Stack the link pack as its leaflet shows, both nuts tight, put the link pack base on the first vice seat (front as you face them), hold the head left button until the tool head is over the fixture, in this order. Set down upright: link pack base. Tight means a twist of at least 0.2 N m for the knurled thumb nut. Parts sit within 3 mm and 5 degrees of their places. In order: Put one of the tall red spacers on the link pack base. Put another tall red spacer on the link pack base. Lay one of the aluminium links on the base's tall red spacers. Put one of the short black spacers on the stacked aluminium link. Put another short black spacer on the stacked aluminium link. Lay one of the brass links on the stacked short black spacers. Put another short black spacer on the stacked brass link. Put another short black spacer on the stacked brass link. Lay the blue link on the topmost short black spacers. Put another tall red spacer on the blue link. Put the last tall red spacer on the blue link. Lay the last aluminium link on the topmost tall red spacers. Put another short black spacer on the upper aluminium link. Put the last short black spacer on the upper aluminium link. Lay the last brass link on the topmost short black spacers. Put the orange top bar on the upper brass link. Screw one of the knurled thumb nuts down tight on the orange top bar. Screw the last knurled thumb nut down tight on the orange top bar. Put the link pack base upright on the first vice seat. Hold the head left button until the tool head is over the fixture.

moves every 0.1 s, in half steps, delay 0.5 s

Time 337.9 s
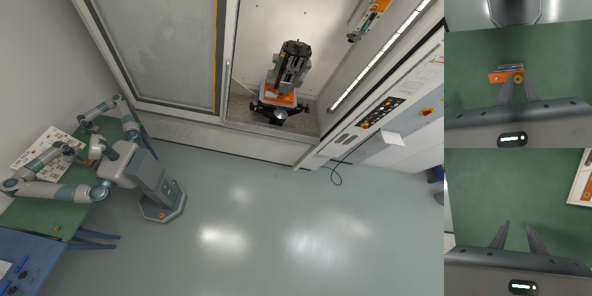C558 R212847486500600500402500520046e280767536 L218831408500600500468500405026e209748325

hold
hold
hold
hold
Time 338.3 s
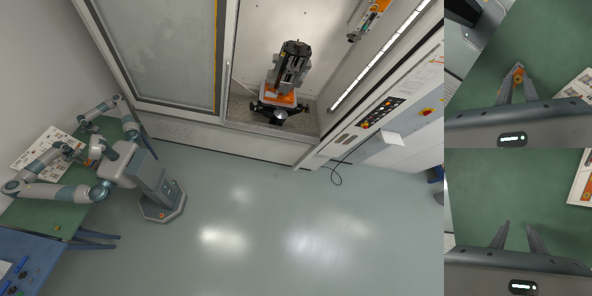C558 R212847486500600500402500520046e280767536 L218831408500600500411500455026e208752324

L500502498500502500510
hold
hold
hold
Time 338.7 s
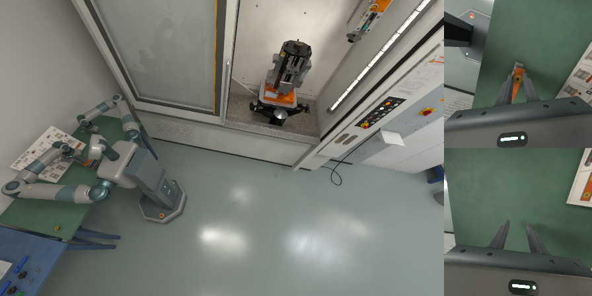C558 R212847486500600500402500520046e280767536 L218831408500600500404500471026e208753324

L501498496500492502500
L503498496500456502500
L502498498500414500500
L502498498500382500500e505478505
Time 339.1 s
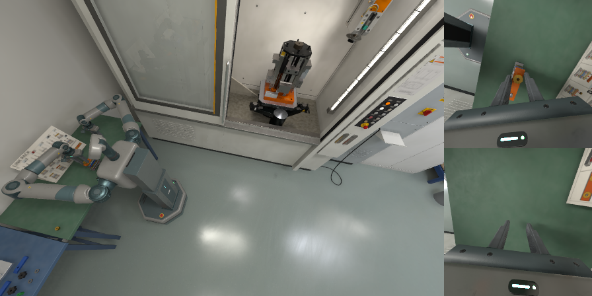C558 R212847486500600500402500520046e280767536 L218832408500600500404500471036e208753325

L500498498500366500500
L500498498500360500500
L502498498502358500500e507472504
L503498496502358500500
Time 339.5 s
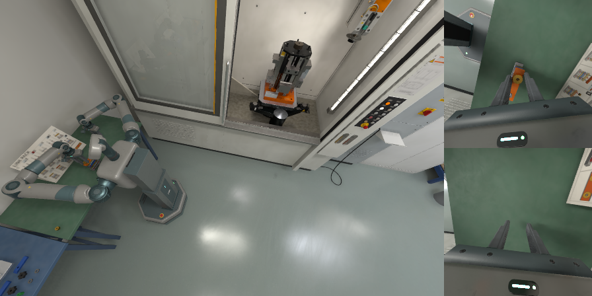C558 R212847486500600500402500520046e280767536 L217832408500600500408500460036e208752325

L502498498502358500500
L502498498500358500500e511470508
L502498498500356500500
L500498498500356500500
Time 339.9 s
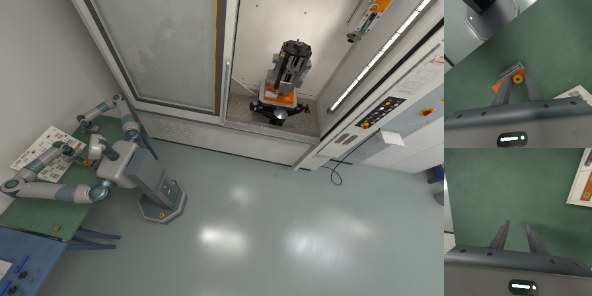C558 R212847486500600500402500520046e280767536 L217832408500600500457500410036e209748325

L500498498500356500500e513466509
L501498496502358500500
L503498496502358500500
L502496498502358500500e517460516
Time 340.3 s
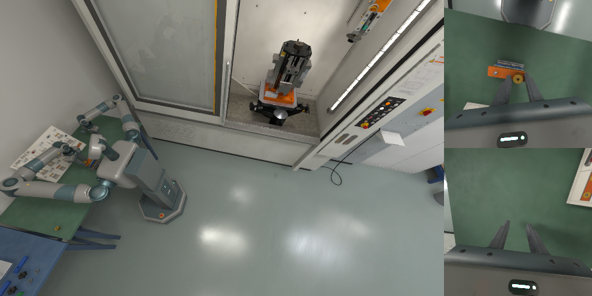C558 R212847486500600500402500520046e280767536 L218832408500600500533500406036e211743326

L502498498500356500500
L500496498500356500500
L502498498500356500500e521458518
L500498498502358500500
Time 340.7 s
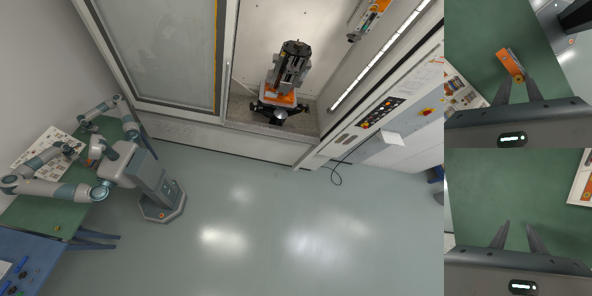C558 R212847486500600500402500520046e280767536 L217832408500600500590500457036e213737328

L500498498500358500500
L503498496500358500500e529454526
L500496498500356500500
L502496498500356500500
